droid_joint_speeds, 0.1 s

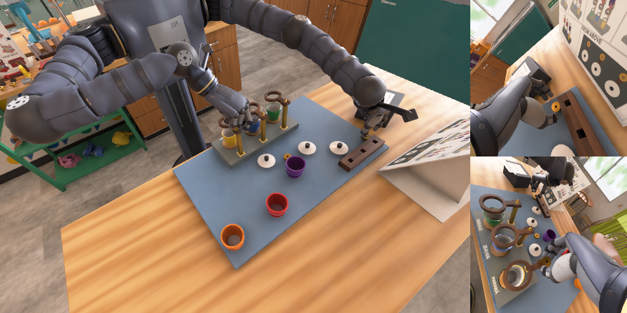R joints 90 35 -86 119 64 -69 53, 478 -20 167, -1 0 -100, 81 58 0, 17, tips 14 30 124, 24 61 125, 6 62 125, -10 42 56, -22 42 51. L joints 79 19 -83 36 45 -95 107, 699 343 53, 0 1 -100, 0 -100 -1, 36, tips 15 -21 124, 24 -72 125, 6 -72 126, -10 -40 66, -21 -39 60. Torso joints 701. Base. Camera 860 -269 589, -54 32 -78, 61 78 -10

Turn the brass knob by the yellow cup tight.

[0.03, -0.45, -0.02, -0.03, -0.29, -1.08, 1.62, 0.97, 0.000, 0.000, 0.000, 0.000, 0.000, 0.000, 0.000, 0.000, 0.000, 0.000, 0.000, 0.000, 0.000, 0.000, 0.000, 0.00, -0.02, 0.00, -0.02, 0.00, 0.00, 0.00, 0.63, 0.000, 0.000, 0.000, 0.000, 0.000, 0.000, 0.000, 0.000, 0.000, 0.000, 0.000, 0.000, 0.000, 0.000, 0.000, 0.000, 0.000, 0.000, 0.00]
